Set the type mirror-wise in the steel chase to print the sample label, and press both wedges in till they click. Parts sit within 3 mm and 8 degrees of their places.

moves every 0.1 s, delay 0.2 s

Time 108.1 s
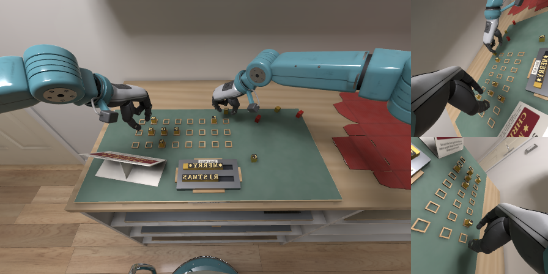C551 R517607370513596524405505531019t515523625i516571626m506543574e581540303 L455587334500600500454500411011t515472624i516435626m506457574e378537278 E500552

R505515513503489502500e488523499
R502511505
R500505502501499500500
hold
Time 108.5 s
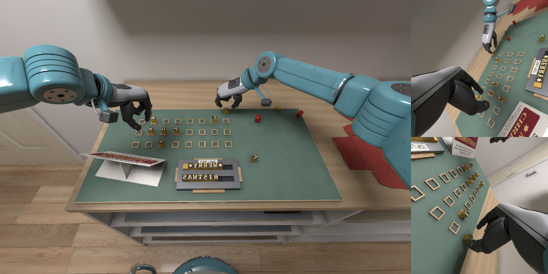C551 R518612377504595530401500513019t515523625i516571626m506543574e576551302 L455587334500600500454500411011t515472624i516435626m506457574e378537278 E500552

hold
R500509503501500499500t500503500i499498500
R501517507t500506500i499494500
R501518507t500506500i500494500
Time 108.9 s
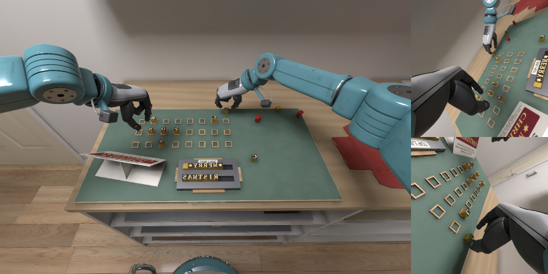C551 R518613378504595531401500513018t515523625i515571626m506543574e575552303 L455587334500600500454500411011t515472624i516435626m506457574e378537278 E500552

R500511505t500506500i500493500
R500505501t500505500i501493500
Rt500505500i501493500
Rt500505500i501493500
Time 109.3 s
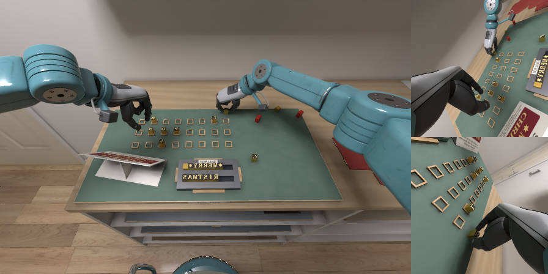C551 R519618380504595531401500512007t515531625i515563626m506543574e570555303 L455587334500600500454500411011t515471624i516435626m506457574e378537278 E500552

R500500501t500503499i500496499
Rt501507497i501493497m500500498
R500499500t501508497i501493497m500500497
R500488500500499500500t500510498i501492498m500500497
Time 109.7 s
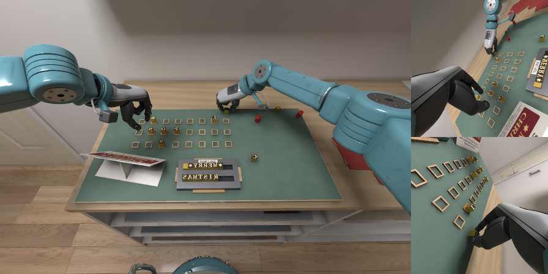C551 R519618380504595531401501513005t515532625i516560626m506543574e570555303 L455587334500600500454500411011t515472624i516435626m506457574e378537278 E500552

R500476498500498500500t500509498m500500497
R499472490500493499500i501491498m500500497
R498475478500486497500
R497485463500477495500t501508498m500500497e522488497
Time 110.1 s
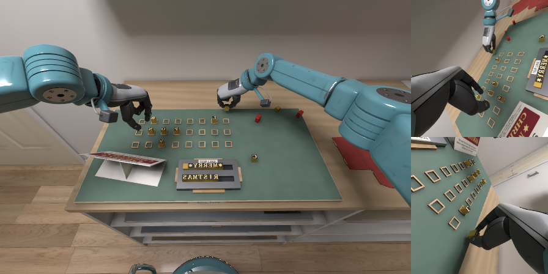C551 R518610378504595531400501508004t515533625i515560626m506544570e574551303 L455587334500600500454500411011t515471624i516435626m506457574e378537278 E500552

R496494452501469494500e522493495
R496500446501465495500m500500497e520498494
R496501445501463496500e517500494
R496501444501463496500m500500497
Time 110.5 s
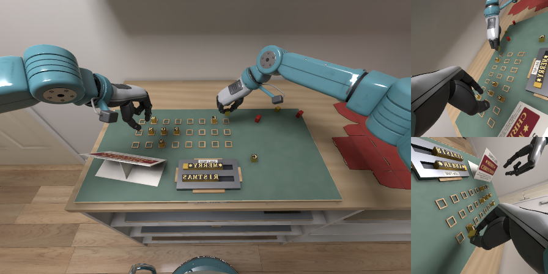C551 R517606360498594533406509468004t515532625i515560626m506544567e584548301 L455587334501600500454500411011t515471624i516435626m506457574e378537278 E500552

R495501444501462497500
R495501445501462498500
R495501445501462498500e504500498
R496501445501462498500e501498500
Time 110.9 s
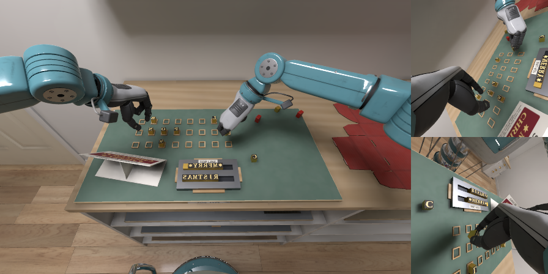C551 R514606337484594531436514425004t515532625i515560626m507544564e589549298 L455587334500600500454500411011t515472624i516435626m506457574e378537278 E500552

R496501446502463498500e499499501
R496502450502466499500e497501501
R496503458502470500500e495501502
R497506472501480500500
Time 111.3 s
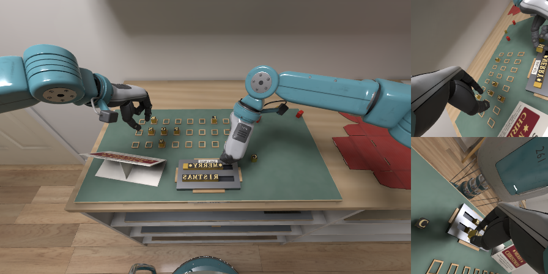C551 R512607314472593523483519403004t515532625i515560626m507544564e589548298 L455587334500600500454500411011t515471624i516435626m506457574e378537278 E500552

R498509486500490500500
R499506495
R500502499
R500500500
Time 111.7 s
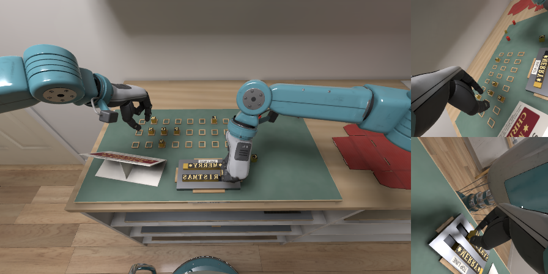C551 R511609306468593518501520402004t515532625i515560626m507544564e588550299 L455587334500600500454500411011t515472624i516435626m506457574e378537278 E500552

hold
R500501500499500499500
R499507501498501498500
R498513501497501498500
R498513501
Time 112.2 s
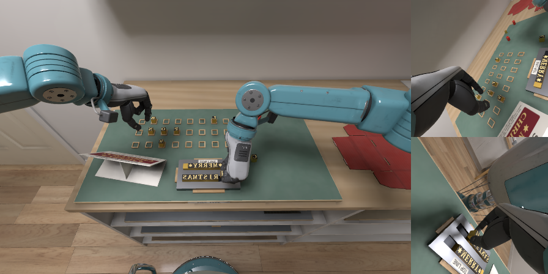C551 R511611306469594517501518402004t515532625i515560626m507544564e587550299 L455587334500600500454500411011t515472624i516435626m506457574e378537278 E500552

R499509500
R499505499
R499502498499500500500
R500501499496500500500
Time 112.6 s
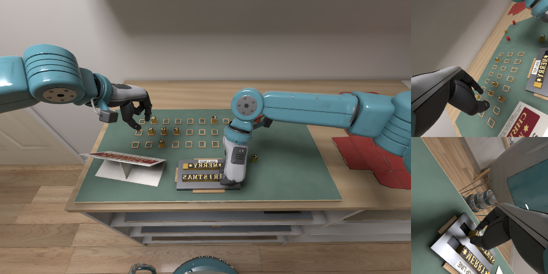C551 R510615306470594515501516401004t515532625i515560626m507544564e585553299 L455587334500600500454500411011t515471624i516435626m506457574e378537278 E500552

R500502502492500500500
R500504505487500500500
R500505506486500500500
R499503504491500500500
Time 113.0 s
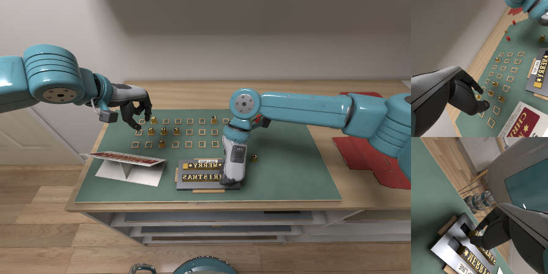C551 R510616307470595505501505400004t515532625i515559626m507544564e582555299 L455587334500600500454500411011t515471624i516435626m506457574e378537278 E500552

R498502501
hold
hold
R500501500500500499500t501506499i501493498m500501500 Lt500503500i499497500
